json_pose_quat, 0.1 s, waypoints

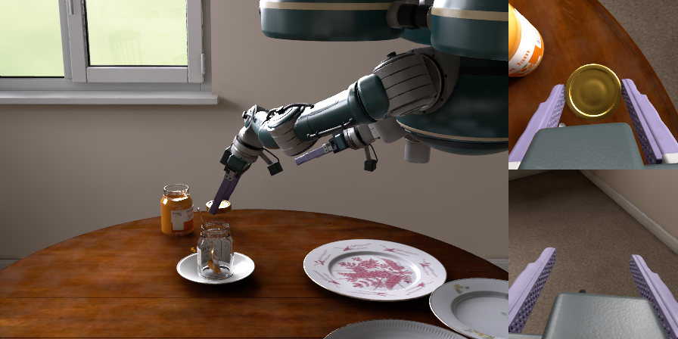R 489 -132 102, 86 12 -50, 14 -99 -1, 80. L 515 162 40, 39 20 -90, 45 -89 0, 60. Camera -558 1130 560, 67 -68 -29, -71 -70 0
{"right": {"position": [0.489, -0.132, 0.102], "rotation": [0.039, -0.864, -0.056, -0.499], "gripper": 0.080}, "left": {"position": [0.515, 0.162, 0.040], "rotation": [0.052, -0.948, -0.224, -0.218], "gripper": 0.060}}

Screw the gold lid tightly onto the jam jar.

{"right": {"position": [0.476, -0.080, 0.096], "rotation": [0.070, -0.852, -0.100, -0.509]}, "left": {"position": [0.516, 0.165, 0.088], "rotation": [0.061, -0.940, -0.257, -0.216], "gripper": 0.050}}
